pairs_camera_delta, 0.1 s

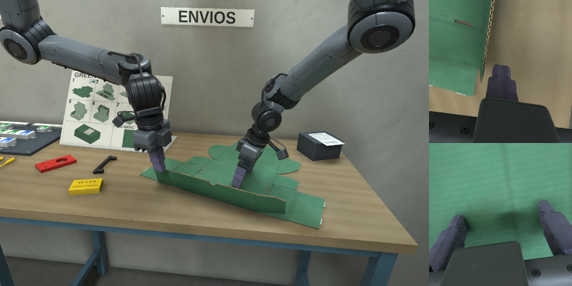R 88 102 851, -26 84 47, 43 -33 84, 94. L -150 62 736, 6 86 51, -43 49 -76, 0. Base. Camera 435, 3 -92 -38

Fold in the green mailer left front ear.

R: position x=+0 y=+8 z=+3 rotation rx=+0.2 ry=+0.1 rz=-0.1 grip=+1 | L: position x=-9 y=+26 z=+12 rotation rx=+0.4 ry=-1.3 rz=+0.5 | base forward=+0 left=+0 turn_left=+0.0
